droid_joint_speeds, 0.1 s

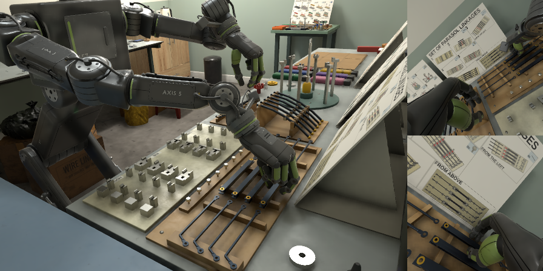R joints 73 1 -73 29 43 -48 38, 734 -71 24, 7 0 -100, 100 0 7, 16, tips 15 31 124, 24 62 126, 6 62 125, -10 40 66, -22 39 60. L joints 70 38 -58 106 48 -93 55, 542 161 174, 0 0 -100, -100 -1 0, 14, tips 15 -32 124, 24 -61 125, 6 -61 125, -10 -40 66, -21 -39 59. Torso joints 367. Base. Camera 934 -618 420, -52 74 -43, 83 56 -6

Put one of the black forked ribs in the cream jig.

[0.00, 0.00, 0.00, 0.00, 0.00, 0.00, 0.00, 0.84, 0.000, 0.026, 0.000, 0.008, -0.033, 0.003, 0.000, -0.026, 0.000, 0.000, 0.000, 0.000, 0.000, 0.000, 0.000, 0.00, 0.00, 0.00, 0.00, 0.00, 0.00, 0.00, 0.85, 0.000, 0.000, 0.000, 0.000, 0.000, 0.000, 0.000, 0.000, 0.000, 0.000, 0.000, 0.000, 0.000, 0.000, 0.000, 0.000, 0.000, 0.000, 0.00]
